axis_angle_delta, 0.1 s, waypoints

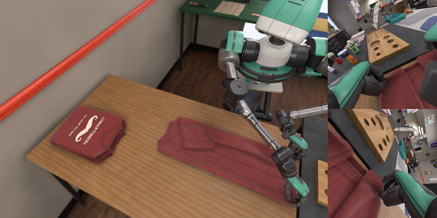R 687 108 821, 40 -9 -91, 25 97 1, 0, tips 17 44 121, 25 58 125, 4 60 125, -12 53 122, -28 56 109. L 478 151 824, 27 0 -96, -21 -98 -6, 0, tips 17 -45 122, 17 -59 126, 4 -56 125, -12 -52 122, -28 -53 109. Base. Camera 1102 -326 1746, -65 -17 -74, -22 97 -3

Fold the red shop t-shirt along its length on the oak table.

right position: -0.1 -0.3 1.5; rotation: -0.03 -0.81 -0.59 0.6; thumb: 0.2 2.1 -1.0; index: -0.5 -1.5 -0.6; middle: 0.0 -0.9 -0.4; ring: 0.0 0.0 0.0; little: 0.0 0.0 0.0
left position: -0.1 -0.2 1.6; rotation: 0.86 -0.41 0.32 1.3; gripper: 0.0; thumb: 0.1 -1.8 -0.8; index: 0.3 1.7 -0.6; middle: 0.0 0.6 -0.3; ring: 0.0 0.0 0.0; little: 0.0 -0.1 0.0
base: 0.0 0.0 0.0
